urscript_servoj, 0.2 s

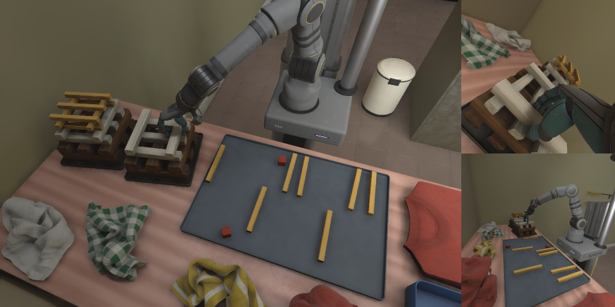R joints 7 17 -30 103 -26 37 60, 423 -317 138, 0 0 -100, 23 -97 0, 36, tips 13 14 105, 18 63 105, 4 63 105. Torso joints 536. Base. Camera 904 56 790, -56 -23 -80, -34 94 -3
servoj([0.1265, 0.2983, -0.5285, 1.7950, -0.4614, 0.6394, 1.0525])
rq_move(141)
set_thumb([0.013, 0.014, 0.105])
set_index([0.018, 0.063, 0.105])
set_middle([0.004, 0.063, 0.105])
set_torso([0.536])
set_base([0.000, 0.000, 0.0000])

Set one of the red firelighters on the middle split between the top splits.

servoj([0.1210, 0.2686, -0.5249, 1.7712, -0.4575, 0.6895, 1.0333])
rq_move(139)
set_base([0.000, 0.000, -0.0001])
